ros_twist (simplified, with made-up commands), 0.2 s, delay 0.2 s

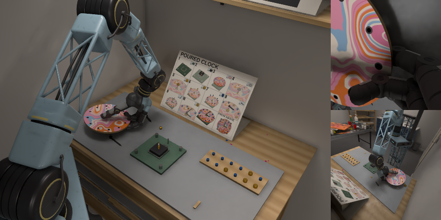R 443 545 894, -42 9 -90, 88 -18 -43, 66, tips 0 -117 161, 30 -12 164, 0 -28 117, -30 -12 163. Camera 164 -516 1778, 32 74 -59, 92 -39 2

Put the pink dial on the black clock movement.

twist: {linear: {x: 0.018, y: -0.011, z: 0.123}, angular: {x: -0.13, y: -0.54, z: -0.04}}
gripper: {position: 0.071}
thumb: {thumb_x: 0.000, thumb_y: 0.000, thumb_z: 0.000}
index: {index_x: 0.000, index_y: 0.000, index_z: 0.000}
middle: {middle_x: 0.000, middle_y: 0.000, middle_z: 0.000}
ring: {ring_x: 0.000, ring_y: 0.000, ring_z: 0.000}
